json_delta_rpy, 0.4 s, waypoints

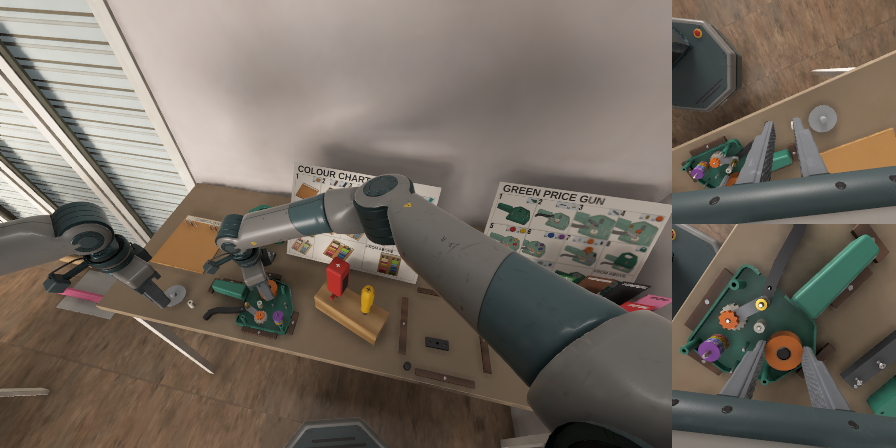R 536 175 30, 3 -8 -100, 95 32 0, 51. L 455 400 150, 0 0 -100, 52 85 0, 26. Base. Camera 134 -1 763, 65 -4 -76, -6 -100 0

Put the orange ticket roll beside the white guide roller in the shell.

{"right": {"position": {"x": 0.0, "y": 0.2, "z": -0.7}, "grip": 0.52}, "base": {"forward": 0.0, "left": -0.1, "turn_left": 0.0}}
